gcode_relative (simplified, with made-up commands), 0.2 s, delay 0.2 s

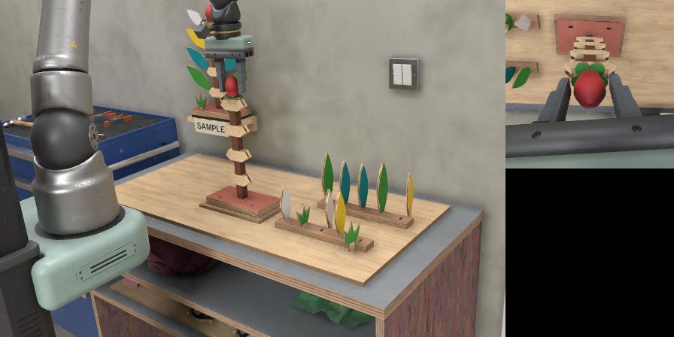R 516 26 326, 0 0 -100, -13 99 0, 45. Base. Camera -467 -902 593, 70 63 -33, 65 -76 -8

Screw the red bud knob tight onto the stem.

G91 G1 X-0.4 Y0.3 Z-0.1 A0.0 B0.0 C23.0 S44.6
